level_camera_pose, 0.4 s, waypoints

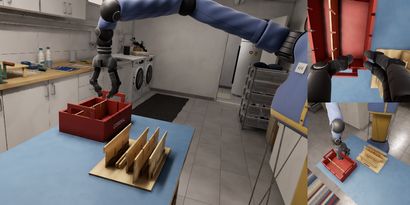R -195 273 990, 6 100 -2, 96 -6 -28, 26, tips 0 -25 177, 15 24 178, -15 24 178. Camera 1330, 3 29 96, 99 -10 0
R451568498506600498596494472026t500500500i500500500m500500500

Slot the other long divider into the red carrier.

R477568470506600498596494473025
